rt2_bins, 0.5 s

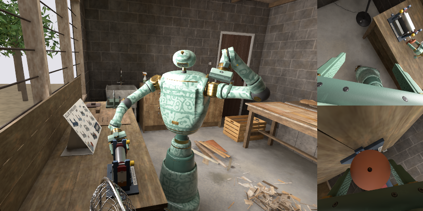R 625 -115 64, 53 74 -41, -71 65 27, 83. L 378 329 442, 40 -13 -91, 5 -99 16, 110. Base. Camera 1305 569 616, -82 -51 -27, -54 84 4

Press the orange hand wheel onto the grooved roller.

0 141 135 134 122 128 130 86 128 128 128 128 128 128 0 128 128 128
